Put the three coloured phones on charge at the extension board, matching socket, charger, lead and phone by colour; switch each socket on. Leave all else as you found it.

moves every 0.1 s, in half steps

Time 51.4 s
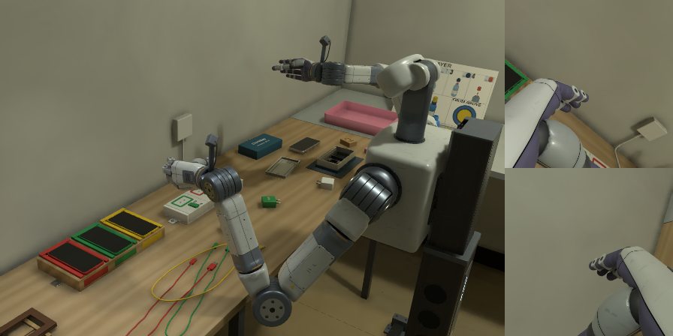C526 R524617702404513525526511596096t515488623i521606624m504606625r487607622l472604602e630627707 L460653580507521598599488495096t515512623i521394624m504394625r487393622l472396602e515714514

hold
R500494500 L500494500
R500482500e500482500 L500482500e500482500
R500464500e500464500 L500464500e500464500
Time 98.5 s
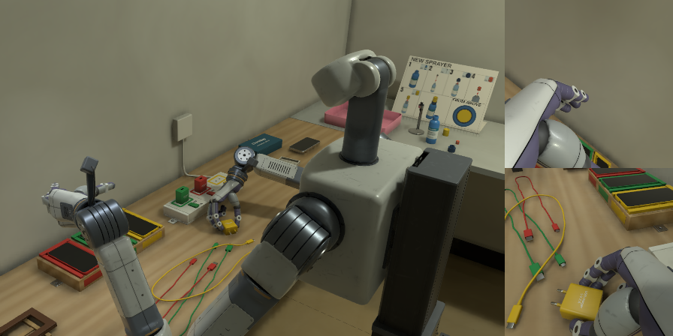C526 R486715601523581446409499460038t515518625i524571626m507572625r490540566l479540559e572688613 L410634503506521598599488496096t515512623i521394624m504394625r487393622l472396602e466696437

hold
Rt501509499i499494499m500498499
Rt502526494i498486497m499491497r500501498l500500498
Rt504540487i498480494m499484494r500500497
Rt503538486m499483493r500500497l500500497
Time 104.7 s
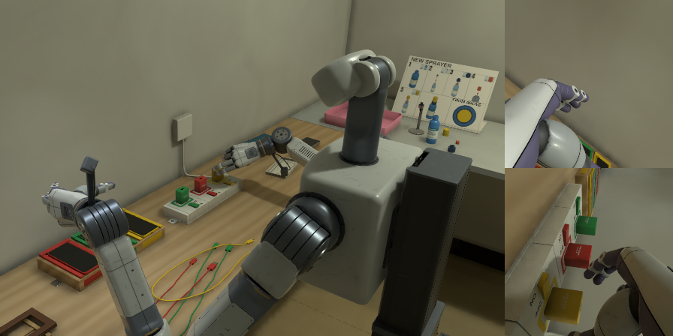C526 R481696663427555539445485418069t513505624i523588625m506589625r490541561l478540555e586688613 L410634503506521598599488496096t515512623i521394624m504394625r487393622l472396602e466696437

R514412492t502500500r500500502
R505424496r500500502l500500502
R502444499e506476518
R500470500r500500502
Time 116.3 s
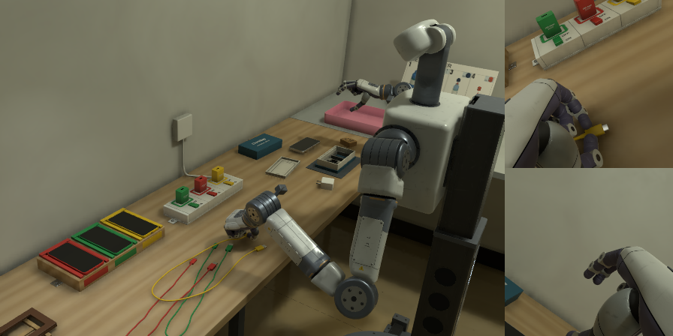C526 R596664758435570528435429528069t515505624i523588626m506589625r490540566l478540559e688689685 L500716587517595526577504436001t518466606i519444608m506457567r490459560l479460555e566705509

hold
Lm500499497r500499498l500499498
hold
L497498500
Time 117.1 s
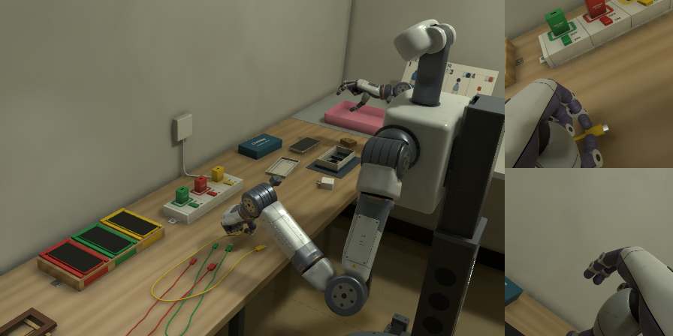C526 R596664758435570528435429528069t515505624i523588626m506589625r490540566l478540559e688689685 L497712586522595523581495442001t518466607i518444608m506455563r490458556l478458551e560704510

L462480489487476472500
L456484485487472470500
L454488485488470471500
L451490485492468473500
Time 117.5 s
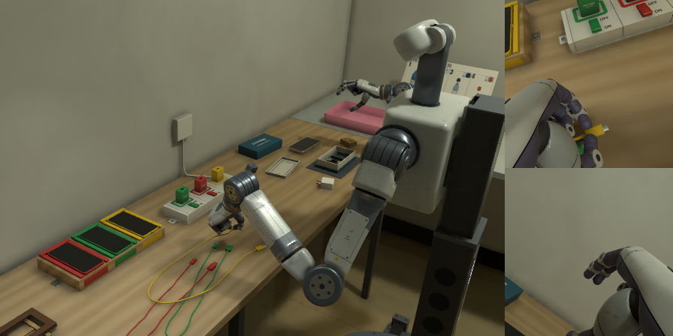C526 R596664758435570528435429528069t515505624i523588626m506589625r490540566l478540559e688689685 L489708583537591521588474459001t518466607i518444608m506455563r490458556l478458551e547702515

L450492483495466476500
L448494481499466478500e458476501
L447494480498462481500e462476496
L446496481501460484500
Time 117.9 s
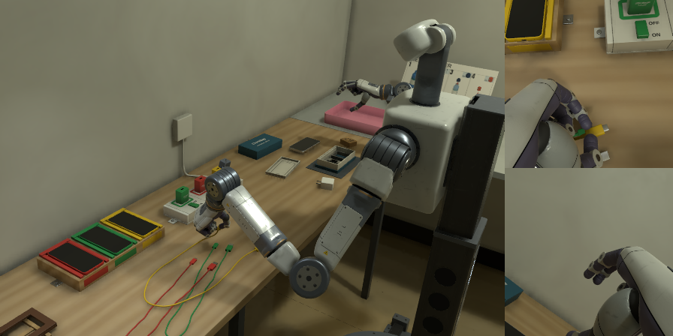C526 R596664758435570528435429528069t515505624i523588626m506589625r490540566l478540559e688689685 L479707580543585530590461482001t518466607i518444608m506455563r490458556l478458551e538698517

L448498481502460489500
L447498480501460492500t501492496i501506497r500499500
L448498481501458494500
L450500483500458497500
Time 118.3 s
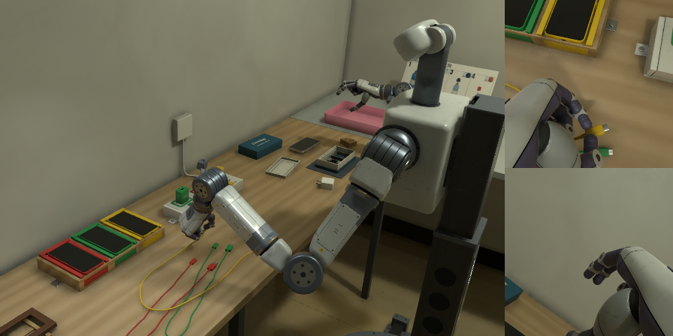C526 R596664758435570528435429528069t515505624i523588626m506589625r490540566l478540559e688689685 L468706577538582543589455507001t518466607i518444608m506455563r490457556l478458551e535696520

L452502486498458501500
L454502485496458505500
L455502487495458506500
L456504488493458508500
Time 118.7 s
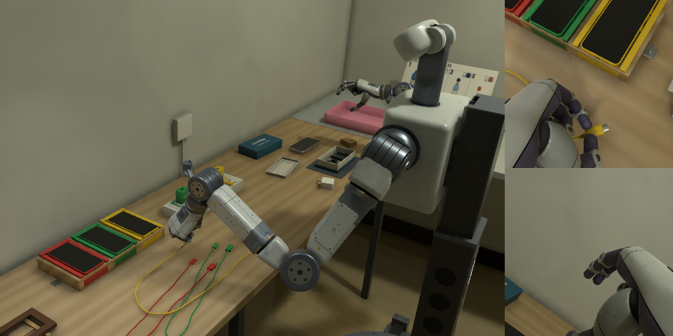C526 R596664758435570528435429528069t515505624i523588626m506589625r490540566l478540559e688689685 L458707574522584550585458533001t518466607i518444608m506455563r490457556l478458551e533697523

L458504491492458509500
L460504493490458510500
L462504493488460511500
L464506495487462510500
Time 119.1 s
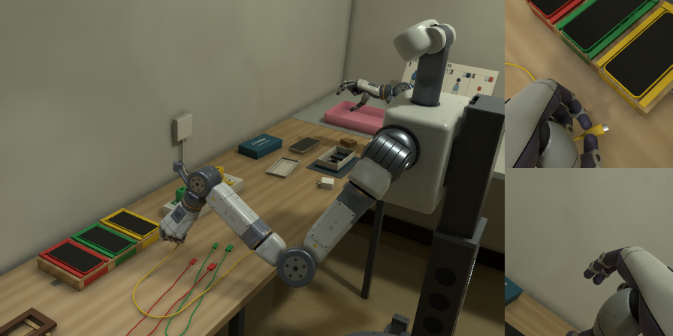C526 R596664758435570528435429528069t515505624i523588626m506589625r490540566l478540559e688689685 L450708573503588547574467558001t518466607i518444608m506455563r490457556l478458551e531697527

L463506498486462511500
L463508501483462510500
L465510504483464510500
L468512504482466509500e484496545
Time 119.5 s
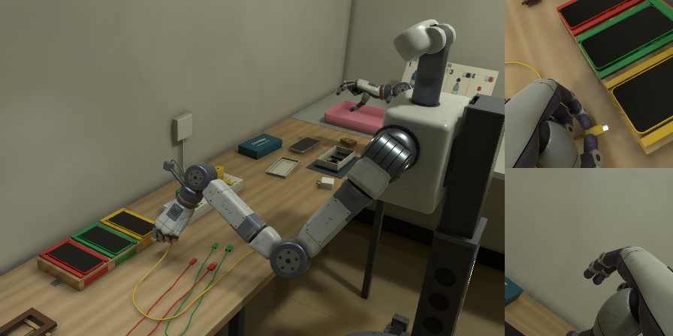C526 R596664758435570528435429528069t515505624i523588626m506589625r490540566l478540559e688689685 L442710572486592536559478578001t518466607i518444608m506455563r490457556l478458551e528696533

L472512509485474506500e487496545
L477510510489482506500
L488506507
L496504501
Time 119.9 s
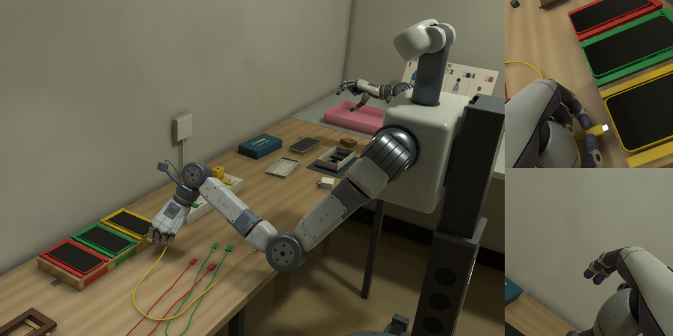C526 R596665758435570528435429528069t515505624i523588626m506589625r490540566l478540559e688689685 L438711573480594528551485585001t518466607i518444608m506455563r490457556l478458551e526695540

hold
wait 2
L498498504497500502500
L496498505494500505500
hold
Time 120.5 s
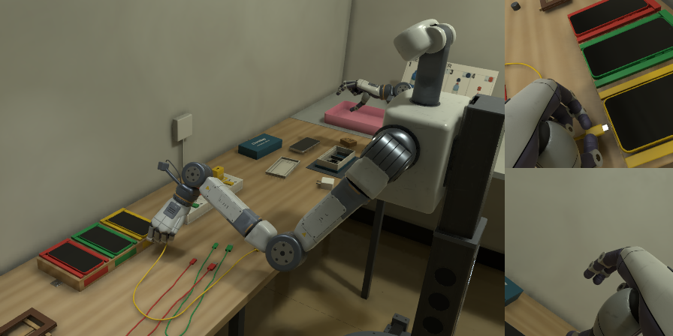C526 R596664758435570528435429528069t515505624i523588626m506589625r490540566l478540559e688689685 L437711574478594527551488585001t518466607i518444608m506455563r490457556l478458551e526695540

hold
L497500502
L494500505t501492495i501505498
L492500506
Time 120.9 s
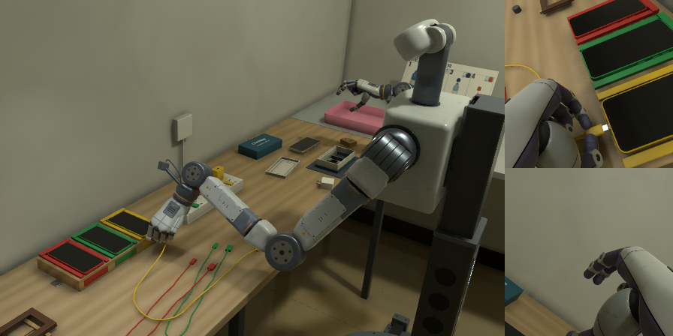C526 R596664758435570528435429528069t515505624i523588626m506589625r490540566l478540559e687689685 L437711574478594526551489585001t518466607i518444609m506455563r490457556l478458551e525695541

L492500506
Lt501491495i501507497
L495500506500500500500t502490495i501509496
L496502505t503489494i502510495
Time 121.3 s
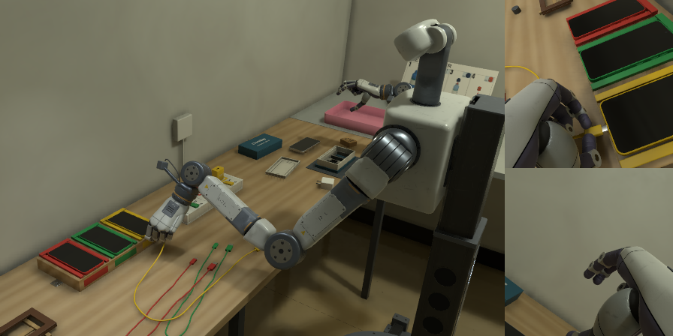C526 R596664758434570528435429528069t515505624i523588626m506589625r490540566l478540559e687689685 L436711575478594526551489585001t516465606i518443609m506455563r490457556l478458551e525694541

Lt503488493i502511493
Lt504487492i503513492
L498502501t504485491i503514491
L506502498
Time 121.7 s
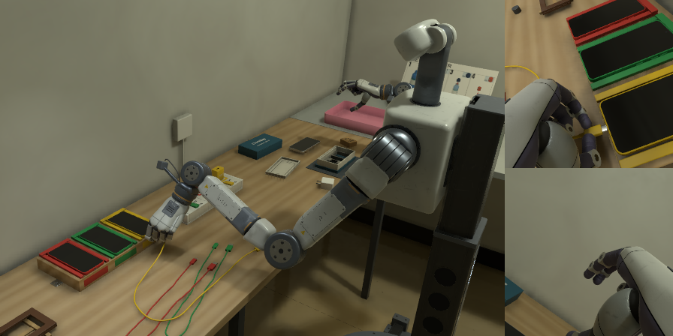C526 R597664758434570528435429528069t515505624i523588626m506589625r490540566l478540559e688689685 L436711575478594526551489585001t516465606i518443609m506455563r490457556l478458551e525694541

L508502497
hold
L503500498t502489494i501510494
Lt502493496i501507496
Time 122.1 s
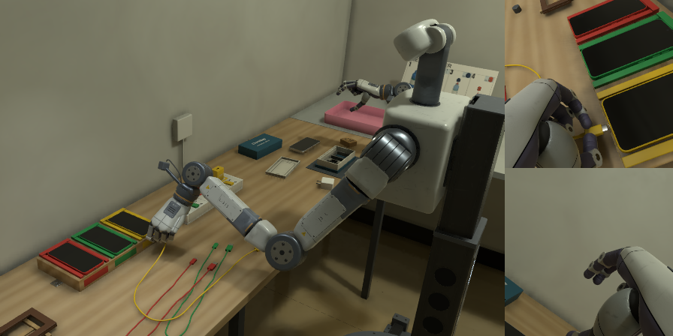C526 R596664758435570528435429528069t515505624i523588626m506589625r490540566l478540559e688689685 L437711574478594526551489585001t518465606i518443609m506455563r490457556l478458551e526695541

hold
hold
hold
hold
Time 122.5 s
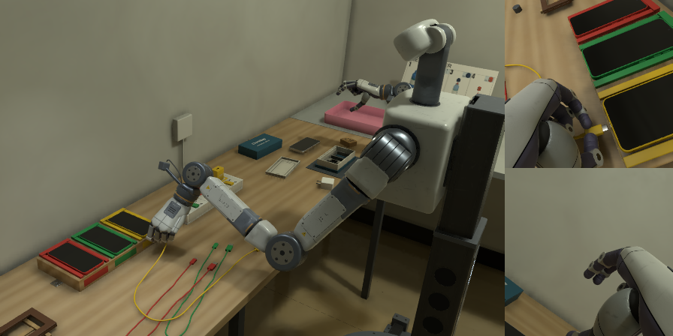C526 R596664758435570528435429528069t515505624i523588626m506589625r490540566l478540559e688689685 L437711574478594526551489585001t519465606i519443609m506455563r490457556l478458551e526695541

hold
L500498500496496501500
L500498500494492502500
L500498503492490503500
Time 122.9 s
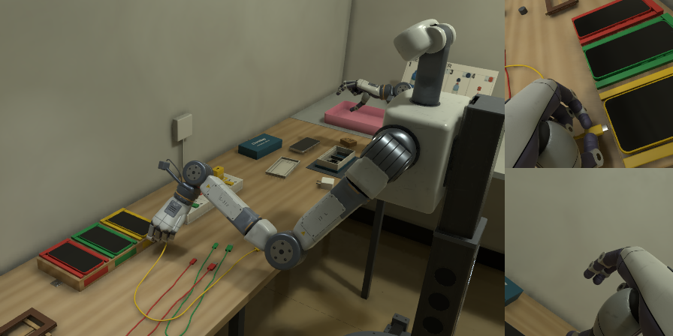C526 R596664758435570528435429528069t515505624i523588626m506589625r490540566l478540559e688689685 L437711574476594522548491587001t519465606i519443609m506455563r490457556l478458551e525695541

L500500503494492502500
hold
hold
hold
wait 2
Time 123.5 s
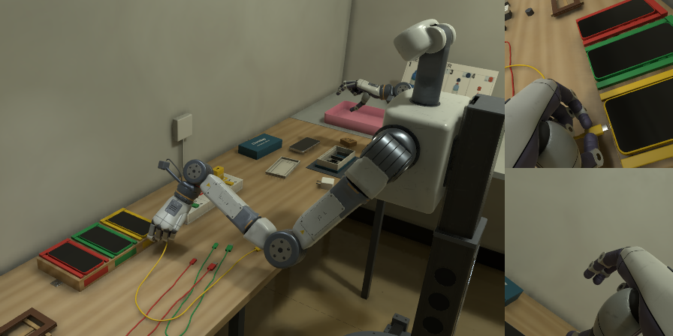C526 R596664758435570528435429528069t515505624i523588626m506589625r490540566l478540559e688689685 L437711574475595520546494589001t519465606i519443609m506455563r490457556l478458551e525695543

L502500499497502502500
L502500499495502504500
hold
hold
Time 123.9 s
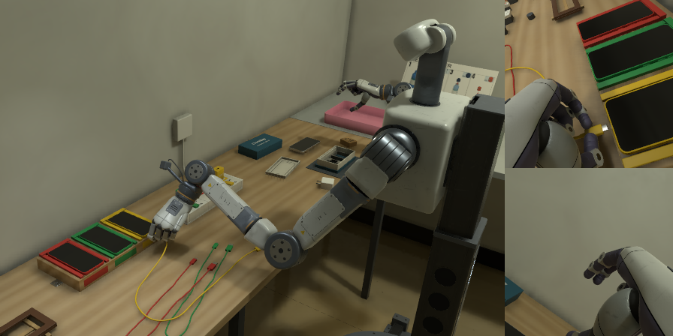C526 R596664758435570528435429528069t515505624i523588626m506589625r490540566l478540559e688689685 L437711574474595518547496588001t519465606i519443609m506455563r490457556l478458551e525695542

hold
L500500500
hold
L498500501496500501500
L498500501494500502500
L500500503492500503500
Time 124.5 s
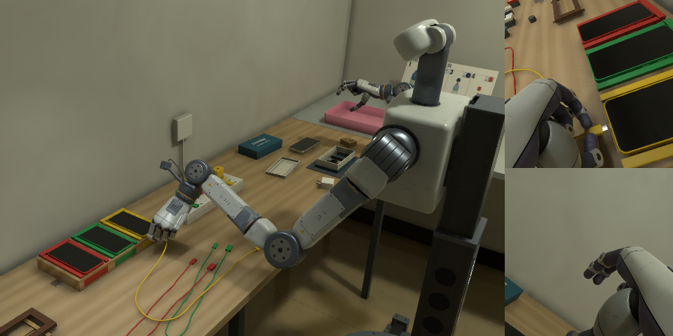C526 R596664758435570528435429528069t515505624i523588626m506589625r490540566l478540559e688689685 L437711574473595516547499588001t519465606i519443609m506455563r490457556l478458551e525695542

L498500501
hold
L498500501
L497500502
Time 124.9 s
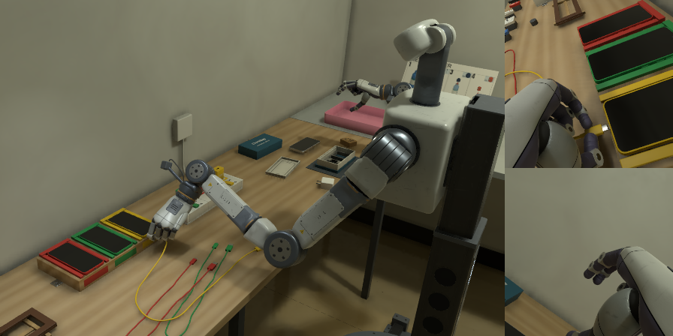C526 R596664758435570528435429528069t515505624i523588626m506589625r490540566l478540559e688689685 L437711574472595514547501588001t519465606i519443609m506455563r490457556l478458551e525695542

L495500504
L494500505
L492500506
Lt500492496i501509495
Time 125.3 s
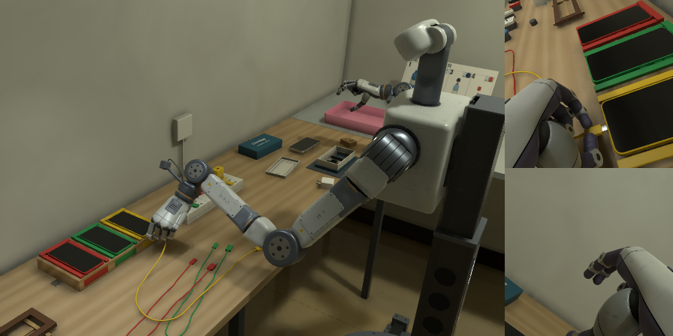C526 R596664758434570528435429528069t515505624i523588626m506589625r490540566l478540559e687689685 L436711575472595514547501588001t518465606i519443609m506455563r490457556l478458551e524694543

Lt501490495i502510494
Lt502489494i503511493
Lt502488494i503513492
Lt502487493i500514491
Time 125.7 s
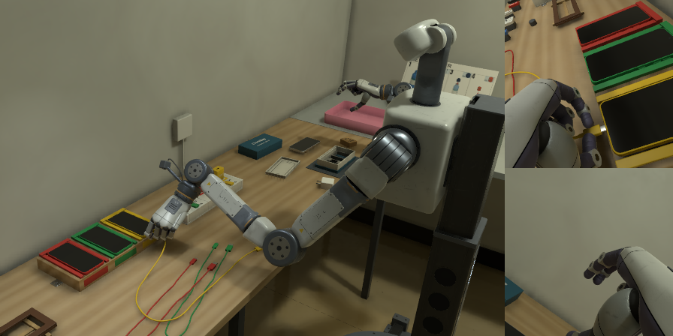C526 R596664758435570528435429528069t515505624i523588626m506589625r490540566l478540559e688689685 L436711575472595514547501588001t517465606i519443609m506455563r490457556l478458551e524694544

Lt503486493
L498500501t503490495i502511493
Lt503489494i501512492
Li501513492
